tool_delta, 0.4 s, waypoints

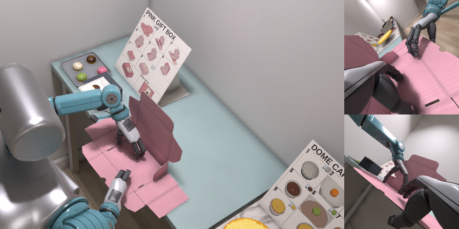R -31 1322 844, 12 70 71, 35 -70 63, 60, tips 15 9 125, 21 84 125, 4 84 125. L -11 1302 982, -1 100 1, -79 -1 62, 76, tips 15 -2 125, 21 -92 125, 4 -93 125. Base. Camera 1319, 9 74 67, 99 -11 0

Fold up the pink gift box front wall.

R501501498500500500501t500500500i500500500m500500500 L502502511496501499505t500500500i500500500m499492502 B501500500
